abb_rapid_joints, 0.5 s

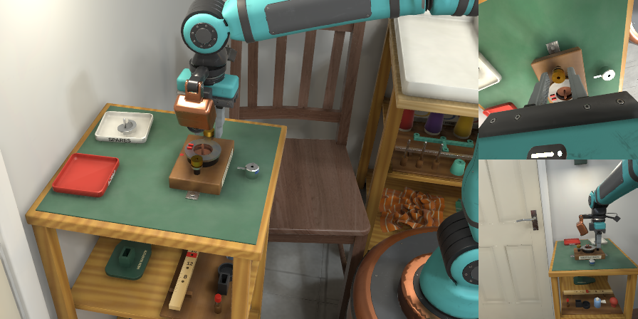R joints 4 2 103 0 75 -82, 667 -38 905, -1 0 -100, -98 20 1, 33. Camera 592 865 1523, 1 -79 -61, -100 -4 3
MoveAbsJ [3.6,1.9,103.4,0.0,74.8,-81.9], vmax, fine, tool0;
g_MoveTo 33.3;

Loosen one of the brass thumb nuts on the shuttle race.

MoveAbsJ [3.6,1.8,103.5,0.0,74.5,-13.4], vmax, fine, tool0;
